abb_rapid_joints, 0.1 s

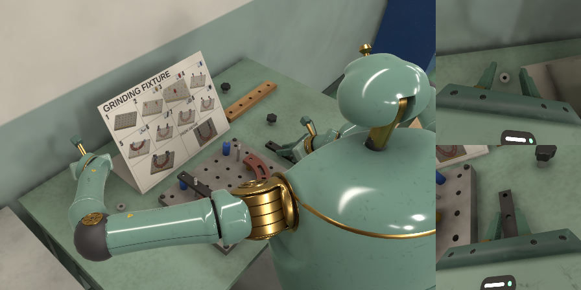R joints 91 36 -120 122 26 -65 -69, 483 -68 17, 66 37 -66, 49 -87 0, 27. L joints 56 81 -67 89 67 -27 -143, 566 557 65, 76 7 -64, 9 -100 0, 48. Torso joints 306. Base. Camera -333 490 960, 67 -26 -70, -33 -94 3
T_ROB_R: MoveAbsJ [90.7,35.7,-119.7,122.0,26.2,-64.7,-68.5], vmax, fine, tool0;
T_ROB_R: g_MoveTo 27.4;
T_ROB_L: MoveAbsJ [56.0,81.5,-66.7,88.8,67.0,-27.2,-142.5], vmax, fine, tool0;
T_ROB_L: g_MoveTo 47.5;
Set_torso [306.2];
Set_base [0.0,0.0,0.0];

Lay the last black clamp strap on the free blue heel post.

T_ROB_R: MoveAbsJ [93.0,36.0,-119.3,123.8,29.4,-65.5,-69.2], vmax, fine, tool0;
T_ROB_R: g_MoveTo 1.2;
T_ROB_L: MoveAbsJ [56.0,81.6,-66.8,88.9,66.9,-27.1,-142.5], vmax, fine, tool0;
